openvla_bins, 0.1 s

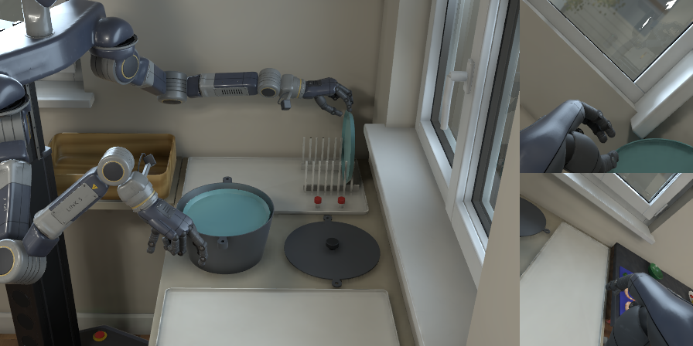R -178 172 1558, -1 86 51, 96 14 -22, 96, tips 15 -13 123, 24 106 124, 6 106 125, -10 40 66, -21 39 60. L 248 -189 2158, 66 59 47, -75 51 41, 18, tips 15 -31 124, 24 -63 125, 6 -64 125, -10 -40 66, -22 -40 59. Base. Camera 1206, 1 -86 -51

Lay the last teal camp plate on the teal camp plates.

128 128 128 128 128 128 255 128 128 128 128 128 128 128 128 128 128 128 128 128 128 128 130 129 130 128 128 128 47 128 128 128 128 128 128 128 128 128 128 128 128 128 128 128 128 128 128
